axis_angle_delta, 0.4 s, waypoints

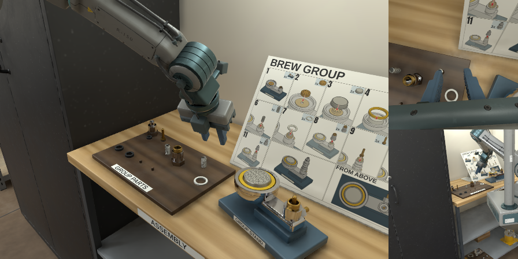R 648 183 116, 34 35 -87, 72 -69 0, 34. Camera 412 -429 468, 26 85 -45, 96 -29 0

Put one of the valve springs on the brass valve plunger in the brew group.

position: -1.1 3.5 -3.4; rotation: 0.14 -0.12 0.98 4.4
